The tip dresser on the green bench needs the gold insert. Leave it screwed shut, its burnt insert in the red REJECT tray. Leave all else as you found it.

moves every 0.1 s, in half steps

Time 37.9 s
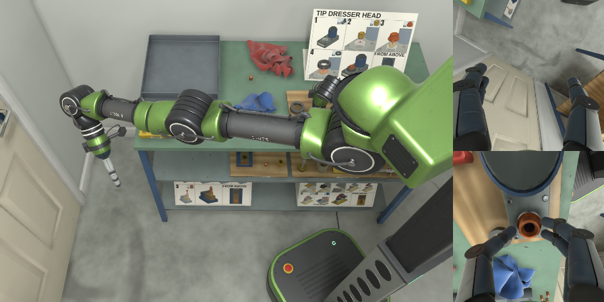C558 R589821491500600498500498400039t500472645i512528646m488528646e656759419 L412771406500600500547500412126t500575645i512426647m488426647e482693392

Rt500504501i500496501m500496501
R503502500i500496500m500496500
Rt500504500i500496500m500496500
Rt500507498i500494499m500494499
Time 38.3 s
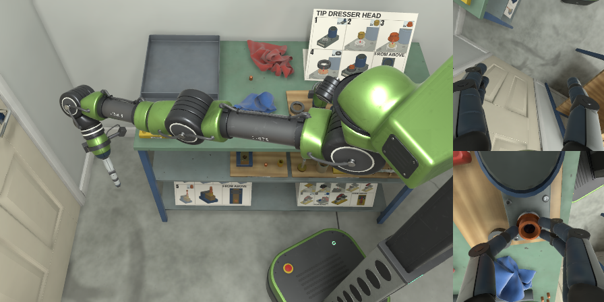C558 R589823491500600498499498400031t500476646i512523646m488524647e656759419 L412771406500600500547500412126t500575645i512426647m488426647e482693392

R503500500500498500500t500514495i500489497m500489497
R503496500t500515494i500489496m500488496
R503492500i500489497m500488496
R503486500t500512496i500490497m500488497
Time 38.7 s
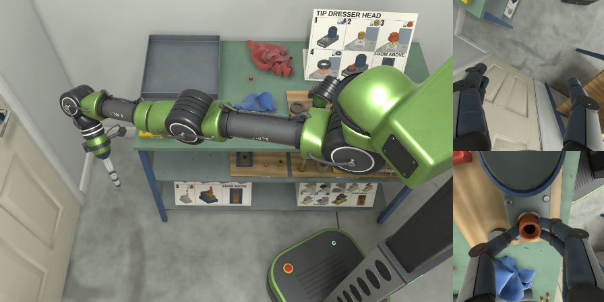C558 R589822491500600498500498400027t500478644i512522646m488523646e656759419 L412771406500600500547500412126t500575645i512426647m488426647e482693392

R504480498
R504474498
R503468500
R505464511500506500500
